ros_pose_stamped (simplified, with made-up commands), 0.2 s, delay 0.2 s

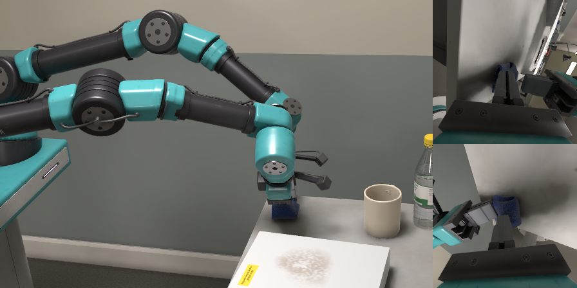R 810 35 809, -7 50 -86, 14 -85 -50, 0. L 811 90 779, 32 -77 -55, 8 -56 83, 3. Camera 1155 -1371 1643, -30 85 -43, 95 29 -8
right_pose: {position: {x: 0.8099, y: 0.0345, z: 0.8094}, orientation: {x: -0.962, y: -0.078, z: 0.016, w: 0.260}}
right_gripper: {position: 0.0000}
left_pose: {position: {x: 0.8111, y: 0.0902, z: 0.7793}, orientation: {x: 0.873, y: 0.110, z: 0.123, w: 0.458}}
left_gripper: {position: 0.0029}

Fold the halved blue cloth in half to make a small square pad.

right_pose: {position: {x: 0.8099, y: 0.0343, z: 0.8094}, orientation: {x: -0.962, y: -0.078, z: 0.015, w: 0.260}}
right_gripper: {position: 0.0003}
left_pose: {position: {x: 0.8122, y: 0.0999, z: 0.7800}, orientation: {x: 0.873, y: 0.110, z: 0.123, w: 0.459}}
left_gripper: {position: 0.0016}
